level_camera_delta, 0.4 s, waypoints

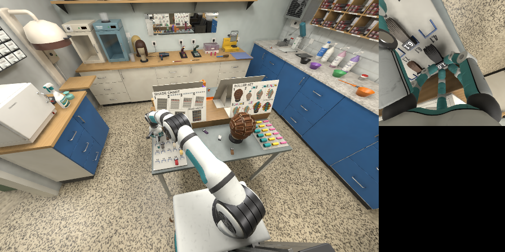R -264 857 652, -2 99 11, -22 -11 97, 93, tips 0 -119 127, 17 -3 144, 13 18 147, -13 18 147, -18 -4 144. Base. Head -11 48. Camera 906, 0 75 67, 100 0 0

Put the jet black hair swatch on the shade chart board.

R484511504501500501499t500500500i486501492m500500500r500500500l514501492 B500500500
